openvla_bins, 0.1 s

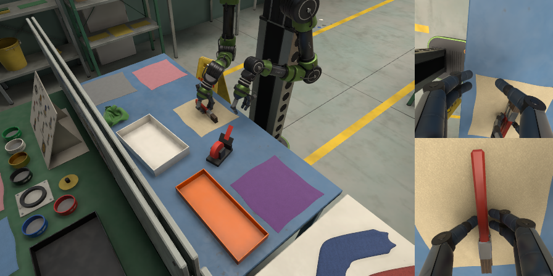R -11 -154 1436, 3 69 72, 82 -43 38, 16, tips 0 -17 146, 12 17 147, -12 16 147. L 169 -148 1340, 3 69 72, -76 48 -43, 39, tips 0 29 145, 12 -28 146, -12 -28 146. Base. Camera 944, -3 -69 -72

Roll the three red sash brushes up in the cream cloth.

128 128 128 128 128 128 42 128 127 128 128 129 128 128 129 128 128 128 128 128 128 128 80 128 128 128 128 128 128 128 128 128 128 128 128
